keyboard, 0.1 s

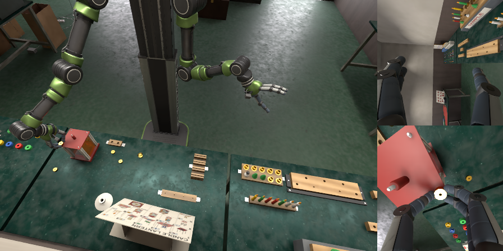R -717 992 570, 1 100 2, -51 2 -86, 15, tips 0 -18 146, 12 16 146, -12 14 146. L 424 665 623, 80 14 -59, -11 99 9, 126, tips 0 75 145, 12 -74 147, -12 -74 147. Base. Camera 1176, 2 81 58, 100 -3 0

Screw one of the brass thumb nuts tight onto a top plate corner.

R> e10 j1 x15
